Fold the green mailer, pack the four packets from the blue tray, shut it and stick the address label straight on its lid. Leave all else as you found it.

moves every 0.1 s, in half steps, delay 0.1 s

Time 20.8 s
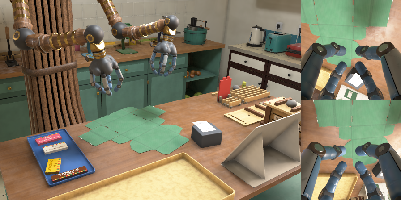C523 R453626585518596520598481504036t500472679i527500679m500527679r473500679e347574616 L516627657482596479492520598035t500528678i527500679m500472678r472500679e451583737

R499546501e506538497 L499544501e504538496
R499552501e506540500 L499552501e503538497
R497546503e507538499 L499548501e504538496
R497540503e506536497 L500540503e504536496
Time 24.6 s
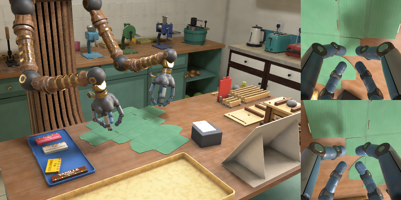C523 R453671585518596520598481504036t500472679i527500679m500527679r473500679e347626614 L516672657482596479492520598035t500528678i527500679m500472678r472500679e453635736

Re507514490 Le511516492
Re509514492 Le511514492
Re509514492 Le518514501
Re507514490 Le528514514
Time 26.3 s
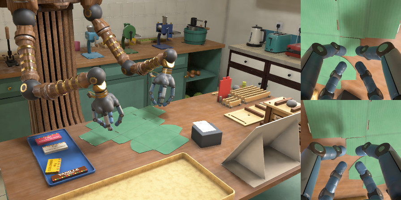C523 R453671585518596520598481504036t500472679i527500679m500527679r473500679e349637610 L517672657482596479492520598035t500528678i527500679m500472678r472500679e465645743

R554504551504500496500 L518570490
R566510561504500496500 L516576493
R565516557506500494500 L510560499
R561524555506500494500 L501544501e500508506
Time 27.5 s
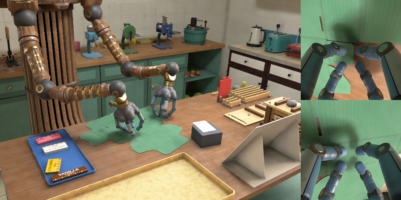C523 R479691608525593528596474502033t500475677i527500679m500527679r473500678e363641621 L520691655482596479492520598035t500528678i527500679m500472678r472500679e463647744

hold
Rt500493503r497497502
Rt500492504r496497503
Rt500490505r495496503 L499500499
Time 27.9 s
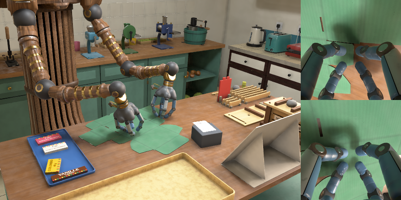C523 R479691608524593528597474502030t500478676i527500679m500527679r475502677e363640620 L520691655482596479492520598035t500528678i527500679m500472678r472500679e464647744

Rr494496503 L497506497
Rt500489506r493496504 L496512496
Rt500488506 L494510494
Rt500487506r492496504 L493508493t500501501
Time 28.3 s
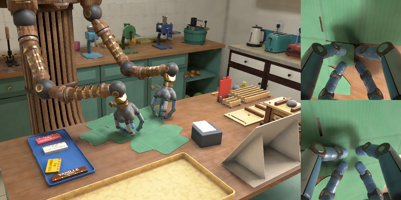C523 R479691608524593527597474502031t500477676i527500679m500527679r475501677e363640620 L520692654482596479492520598035t500527678i527500679m500472678r473500679e463647744

Rt500486506r491496504 L489508489
Rt500485507 L484506487497500503500
Rt500485507r490496504 L492504494487500513500t500503502r498500501
Rt500484508r489496505 L497502503477500523500r499498501
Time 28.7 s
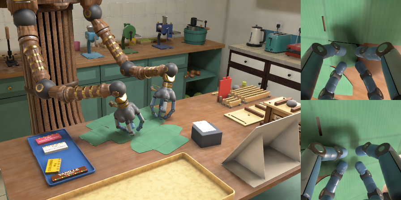C523 R479691608524593527597474502032t500476677i527500679m500527679r475500678e364640620 L518692653481596478491521597035t500527678i527500679m500472678r472502679e463647744

Rt500483507r489496505 L500500506472500525500
R499522504t500483507r489497505 L500498506470500527500r499497500
Rt500482507r488497505 L500496506469500528500t500502501r499496500
L499494504470500527500
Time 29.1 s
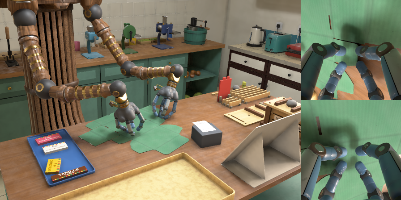C523 R479691608524593527597474503033t500475678i527500679m500527679r475499678e364639619 L519690654464584460486538591036t500528679i527500679m500472678r471502679e464648747

Rt500482507r487498505 L497488503469500525500r501495500
Rt500481507 L497484500470500524500
Rr486499505 L496486499476500521500r503495499
L493486493480500517500t500498499r504494499
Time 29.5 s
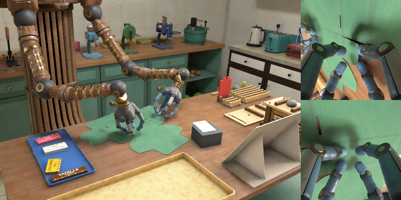C523 R479691608524593527597474503033t500474678i527500679m500527679r475498678e364639619 L520687655451566443477553582038t500530680i527500679m500472678r469502680e466647748

Rt500481507r485499505 L487480487489502511500
Rr485500505 L482474482r504496499
L476470476t500498500r501501500
Rr485500505 L472472472r501502500
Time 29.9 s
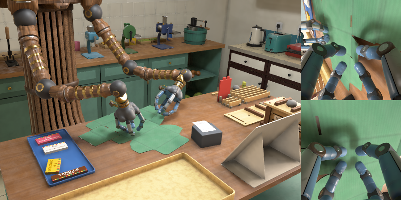C523 R479691608524593527597474503034t500474678i527500679m500527679r474498678e364639619 L519682654447560440475556579037t500529679i527500679m500472678r472497679e466646748

Rt500480507r484501505 L468476465t500498500r500503500
L465482462
L461492457t500502501r498503501
Rt500480508r484501506 L459500456t500504502r497503502
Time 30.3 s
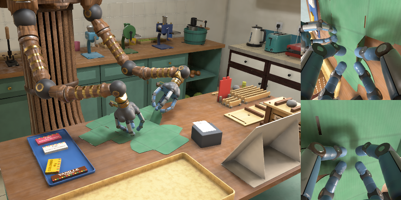C523 R479691608524593527597474503033t500474678i527500679m500527679r473499678e364639619 L514676648446560440475556579031t500524677i527500679m500472678r475498677e464647746

L459504456503498494500r496502502
R492520500 L459508456510498490500t500501500
R479500484500500500500r484501506 L461518457514500486500
R462478465497500503500 L463528460518500482500r498500501
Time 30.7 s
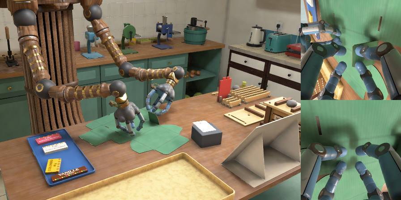C523 R479690608524593527597474503034t500474679i527500679m500527679r471501679e363640619 L505678637450565443477553581035t500528679i527500679m500472678r472501679e459649742

R446478446494500506500 L469532469523500480500
R438486438490500507500t500494501r504499499 L473534476524500479500
R437496433490500507500t500512495r512499495 L479532484523500477500
R439504436494500506500t500516494r513500495 L484530490521500479500r499499500
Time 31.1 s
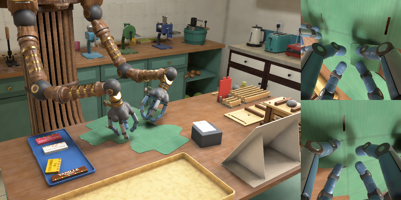C523 R468687595520595522598478504052t500456685i527500679m500527679r461500683e356640615 L499686631461581456484542590035t500528679i527500679m500472678r472501679e457649738

R452514449t500513495 L492526494518500484500
R469522466t500506498r504500499 L497524497511500489500
R487522487e496496493 L497522497506500494500
R500518500 Lt500505503r496502502
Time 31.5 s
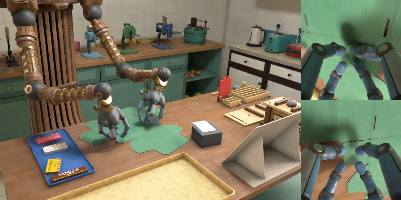C523 R459690586519596521598480504037t500471679i527500679m500527679r471500679e352640614 L499689630470589465488533594031t500524677i527500679m500472678r474498677e457648736

R506512506 Lt500507504
R508510509 Lt500508504r495503503
R511508514 Lr494503503
R513508516503498497500 Lt500509505r494504503
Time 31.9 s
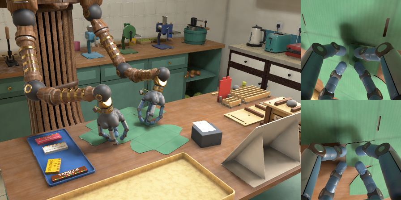C523 R459692586518596520598481504034t500474678i527500679m500527679r473500679e352640614 L499689630471589466488532594031t500523676i527500679m500472678r475498677e457648735

R508506511513498487500t500498501 Lt500510505r493504503
R501504507524500479500t500498501 Lt500511506r493504504
R497502503530500473500r500504500 Lr492503504
R497500503531500472500r500505500 L494520500t500512506
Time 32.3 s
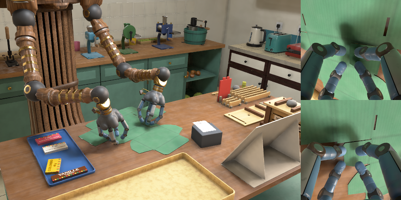C523 R460691586525593528596474502035t500472679i527500679m500527679r472497679e351641614 L499689630471590466489532594032t500524677i527500679m500472678r474500678e458647735

R499498504531500472500 Lr491503504
R500494506530500473500r501506500 Lt500513506
R501490507530500473500r502507500 Lr490503504
R503486508530500473500t500501500 Lt500514506
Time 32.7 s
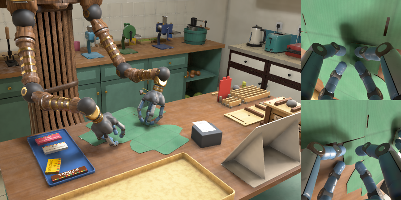C523 R459690585541578547590456495037t500470679i527500679m500527679r470497679e347643616 L499689630471590467489531594032t500525678i527500679m500472678r474500678e458647735

R504484510526500477500r503508500 Lt500514506r490502504
R508484514520500480500t500502499 Lt500515506r489502504
R514480520513498487500t500501500r504508499
R520476526t500501500r503508499 Lt500516506r489501504
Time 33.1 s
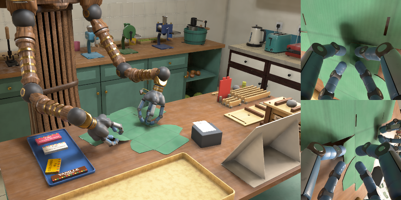C523 R458685584553561559582444485036t500472679i527500679m500527679r471499679e346644616 L499689630471590466489532594033t500525678i527500679m500472678r474501678e458647735

R525474531
R530474535r500502500 Lt500516506r489501504
R534478540r500501501 Lt500517506
R537484543t500497502e510504507 Lr488500504
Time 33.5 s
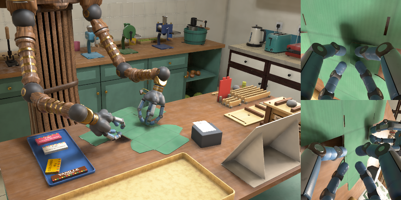C523 R461679588553560560581443485033t500475677i527500679m500527679r475505677e348643616 L499689630471590466489532594033t500526678i527500679m500472678r473501678e458647735

R539492545t500495503r496499502e510506510 Lt500518506
R541500547500500500500t500493504r494495503e514506514
R541508550494500503500t500498500r491493504e518504516
R539514551489500508500r488491506e520502514 Lt500518507r487500505
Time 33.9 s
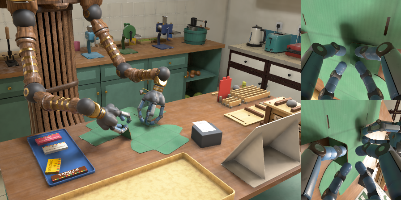C523 R470675597553560560581443485036t500471680i527500679m500527679r481509675e351644619 L499689630471589466488532594033t500526677i527500679m500472678r473501678e458647735

R538522550486500514500t500501499r489495505e523500509 Lr487499505
R534528543482500518500r493496503e525494506
R530532533477500520500e525490503 Lr486499505
R524536527474500520500r498497500 Lt500518507
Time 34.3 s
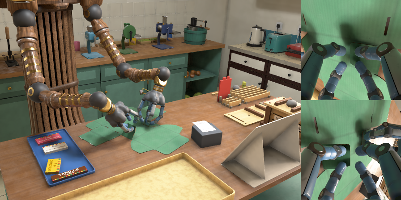C523 R476680605546571554586450491036t500472679i527500679m500527679r469501681e354644620 L499689630471589466488532594034t500526678i527500679m500472678r473501678e458648735

R517534520476500521500r499498500
R511530514477500520500r500499499 Lr486498506
R507526510482502516500r501499499
R503526508486500511500r500499500 Lt500518507
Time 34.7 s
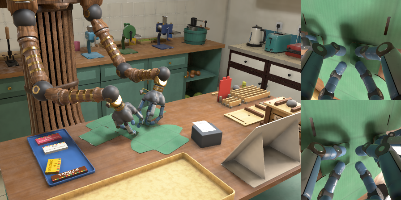C523 R480688609535585539593463499035t500472679i527500679m500527679r470499679e360642620 L499689630471589466489532594034t500526678i527500679m500472678r473501678e458647735

R503524506
Rt500496502r498497502 Lr486497505
R501520507t500494503
R501520507503500500500t500493504r497496503 Lr485497505
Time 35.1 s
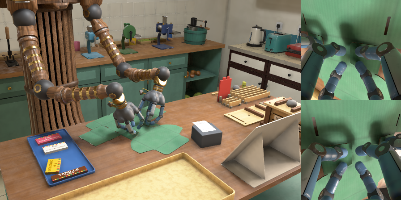C523 R480689609530589533595468501031t500477676i527500679m500527679r474501677e362641620 L499689630471589466489532594034t500526678i527500679m500472678r473501679e458647735

R500514508t500492504 L494516503
R490482510t500491505r496496504 L499484510494500508500
R474448517t500490505r495496504 L503444520489500511500t500517506
R452432525500500500500r498499501 L503414528493500507500r499500501
R431442541t500499500r502502498 L496406535500500500500t500495499r510502497
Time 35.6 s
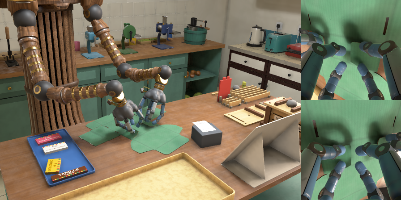C523 R478685610530589533595468501039t500469681i527500679m500527679r470498681e360642620 L500684631468587463487535593049t500542684i527500679m500472678r460498683e458648737

R422470555499500501500t500504498e452534525 L489430554504502496500t500487496r512502496
R428490561499498504500 L486460574507502496500t500486495
R439502558t500504498 L488484576506500497500r504500498
R448508552499498504500 L493496572r502500499e493518541
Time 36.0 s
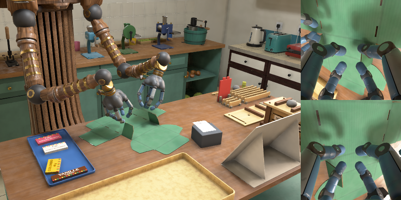C523 R463677620529590531595469501037t500470680i527500679m500527679r472499679e349650626 L498669643470589465488533594039t500531681i527500679m500472678r470500680e457650740

R450510549499500504500 L493500569503502500500e506514554
R449510551499500504500 L487502572e513512567
R448512552 L484504575503502500500e513510575
R448518555499498504500 L480512576504500499500e504512575
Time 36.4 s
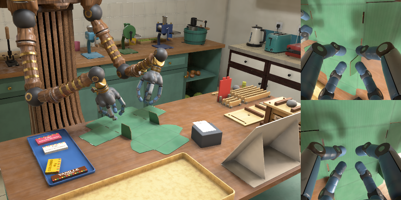C523 R452679631527592529596471501036t500472679i527500679m500527679r472500679e341658637 L496668658472590466489532594036t500528679i527500679m500472678r472500679e456654752

R445526555 L477522576e491516571
R448532549499498504500 L473530575504502501500e480518568
R465538532 L472532571504502501500e472518562
R482542518 L469534565e464518555
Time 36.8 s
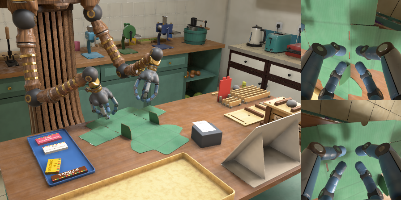C523 R441684642526592528596472502036t500472679i527500679m500527679r472500679e334666653 L491673674473591468489530595036t500528679i527500679m500472678r472500679e453659769

R489536508 L467530558e460518548
R496524504 L466522548499502504500e460516539
R497518500 L465518544497500506500e460516537
R500522500t500497502 L467524541497500506500e457516531
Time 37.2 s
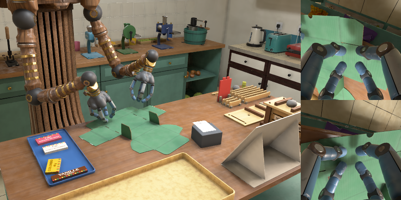C523 R438691645525593528596473503032t500475677i527500679m500527679r473501678e332668661 L483679688472590467489531594036t500528679i527500679m500472678r472500679e440664781

Rt500495503 L470534535e449516520
Rt500493504 L474538525500502503500e449514511
Rt500491505r496496503 L483536514e470508513
Rt500490505r495495503 L491528506e494502517
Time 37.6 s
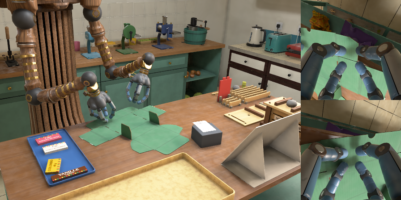C523 R437692644524593528597474503030t500478676i527500679m500527679r475503677e332668660 L477685694471589465488533594036t500528679i527500679m500472678r472500679e430667783

Rt500489506r495495504 L496514501e504498513
Rt500488506r494494504 Le506498506
Rt500487506r493494504 L497498500500500500500
Rt500487506
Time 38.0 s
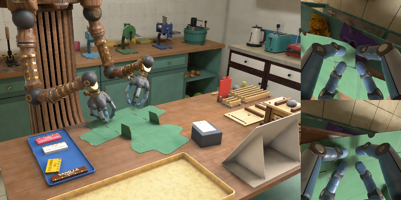C523 R438691644524593528597474503031t500477676i527500679m500527679r475502678e332667660 L476689694470589466488532594036t500528679i527500679m500472678r472500679e429667785

Rt500486507r492494504
Rt500485507r491493504 L500500500
Rt500484507
Rr490493504 L500510500496500504500e499500507
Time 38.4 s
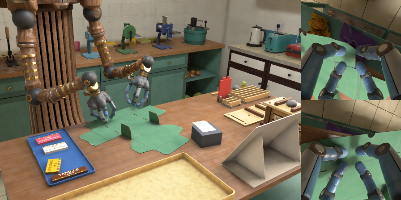C523 R438691644524593528597474503032t500476677i527500679m500527679r475501678e332667659 L476689695470589466488532594036t500528679i527500679m500472678r472500679e428667785

Rt500483507 L497524500489500511500e490502516
Rt500482507r489493504 L496530501486500514500e486502517
Rt500481508r488493505 L496524499484500513500e487502513
Rt500481508r488493505 L492512491487500510500e493502510
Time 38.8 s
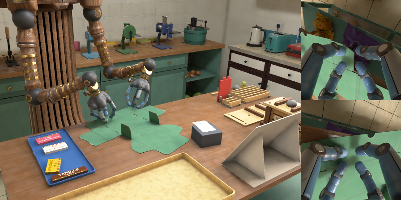C523 R438691644524593528597474503032t500476677i527500679m500527679r475501678e332667659 L476694694463583459486539591036t500528679i527500679m500472678r472500679e426668788

Rt500480508r487493505 L486504486493500507500e500500508
Rt500480508 L487496487493500507500e508496514
Rt500479508r486493505 L494486494487500510500e515492524
L503478497484500513500e525490531
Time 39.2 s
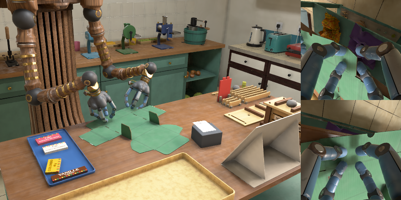C523 R438691644524593528597474503033t500475677i527500679m500527679r475500678e332667659 L473694692458578453483545588036t500528679i527500679m500472678r472500679e427667791

Rr485494505 L510472496483500514500e535486533
R499522501t500479508r485494505 L510466490482500516500e532488521
L507460487482500516500e523492506
Rt500478508r484494505 L500460483484500513500
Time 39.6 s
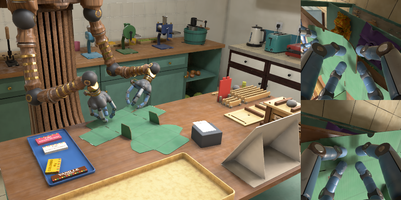C523 R438691644524593528597474503033t500475677i527500679m500527679r474499678e332667659 L475689690451568445479552583036t500529679i527500679m500472678r472500679e433665796

L493460479490500510500t500499499
L483464474493498507500r501499499
Rr483495506 L476468473t500498499
L472472469
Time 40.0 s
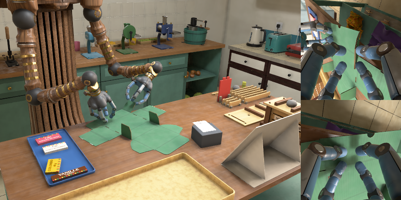C523 R438691644524593528597474503033t500475677i527500679m500527679r474499678e332667659 L474680686447559440474557578036t500529679i527500679m500472678r472500679e435664794

L468478465t500499500r501499500
Rt500477508r483495506 L463490460503502497500
Rr482495506 L462504456509500492500
L465516453514500486500t500501500e517496489
